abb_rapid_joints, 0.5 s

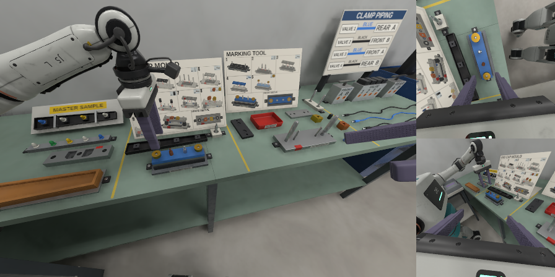R joints 72 108 -57 119 -21 73 -42, 314 -265 255, 18 86 -47, 84 -38 -38, 128. L joints 95 38 -75 100 -83 107 -19, 451 169 138, 0 0 -100, -99 -13 0, 56. Torso joints 336. Base. Head 2 44. Camera 152 3 429, 72 3 -70, 4 -100 0
T_ROB_R: MoveAbsJ [71.6,108.2,-56.7,119.5,-21.0,72.8,-41.9], vmax, fine, tool0;
T_ROB_R: g_MoveTo 128.0;
T_ROB_L: MoveAbsJ [94.7,37.7,-75.0,99.5,-83.0,107.3,-19.3], vmax, fine, tool0;
T_ROB_L: g_MoveTo 56.0;
Set_torso [336.1];
Set_base [0.0,0.0,0.0];
Set_head [2.0,44.1];

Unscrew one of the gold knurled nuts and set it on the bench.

T_ROB_R: MoveAbsJ [71.6,108.2,-56.7,119.5,-21.0,72.9,-41.8], vmax, fine, tool0;
T_ROB_L: MoveAbsJ [93.7,43.4,-84.1,104.5,-85.2,97.6,-21.1], vmax, fine, tool0;
T_ROB_L: g_MoveTo 44.0;
Set_base [-0.3,-0.1,0.0];
